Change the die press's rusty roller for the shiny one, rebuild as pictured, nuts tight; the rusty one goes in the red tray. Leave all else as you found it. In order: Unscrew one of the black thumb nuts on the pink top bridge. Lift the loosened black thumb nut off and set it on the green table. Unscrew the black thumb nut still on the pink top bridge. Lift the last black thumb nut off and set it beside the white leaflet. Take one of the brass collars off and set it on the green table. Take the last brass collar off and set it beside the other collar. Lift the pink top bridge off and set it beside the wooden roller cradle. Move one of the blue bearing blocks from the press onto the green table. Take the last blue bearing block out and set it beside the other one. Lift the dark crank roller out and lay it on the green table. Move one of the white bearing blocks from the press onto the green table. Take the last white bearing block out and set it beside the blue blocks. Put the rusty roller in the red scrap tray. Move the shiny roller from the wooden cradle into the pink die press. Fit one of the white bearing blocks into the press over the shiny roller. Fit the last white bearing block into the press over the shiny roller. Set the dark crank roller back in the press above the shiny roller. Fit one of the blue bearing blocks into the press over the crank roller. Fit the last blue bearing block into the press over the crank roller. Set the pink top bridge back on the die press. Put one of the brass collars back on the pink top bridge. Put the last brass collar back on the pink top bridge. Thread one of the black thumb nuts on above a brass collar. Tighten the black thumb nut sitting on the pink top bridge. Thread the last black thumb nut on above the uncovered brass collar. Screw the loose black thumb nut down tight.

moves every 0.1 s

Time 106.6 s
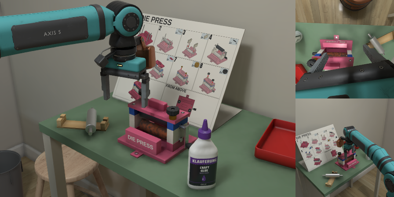C524 R483610485500600500410500543110

R499499500500500500460
R500499499500504500460
R502498499500511500460
R506497498500524500463
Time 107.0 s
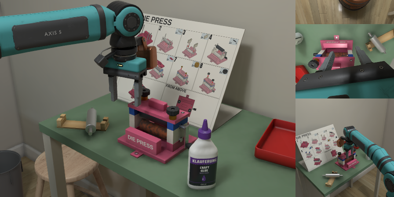C524 R484610485500600500413500549055

R511496497500540500500
R515496495500553500500
R518496494500563499500
R519495493500567499500
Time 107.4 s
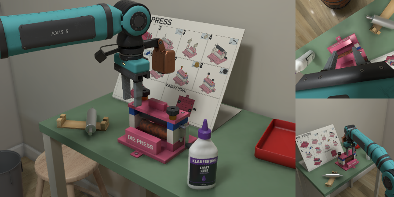C524 R489609483500600500453500588047

R520495494500569499500
R520495494500569500500
R521496494500569500500
R520495494500570500500
